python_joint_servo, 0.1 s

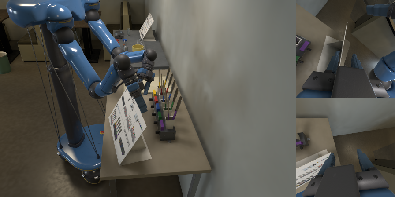R joints 33 43 104 0 -109 -48, 596 -553 406, 50 -34 -80, 13 -88 46, 71. L joints -37 53 62 40 -85 -9, 552 -324 342, -8 -75 -66, -78 -37 51, 40. Torso joints 717. Base. Camera 699 -1289 992, -9 81 -58, 99 14 4
right.servo_j([0.577, 0.748, 1.807, -0.008, -1.903, -0.843])
right.gripper.move(0.071)
left.servo_j([-0.651, 0.917, 1.085, 0.701, -1.490, -0.152])
left.gripper.move(0.040)
torso.move(0.717)
base.move(0.000, 0.000, 0.000)

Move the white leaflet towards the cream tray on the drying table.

left.servo_j([-0.643, 0.956, 1.080, 0.704, -1.523, -0.135])
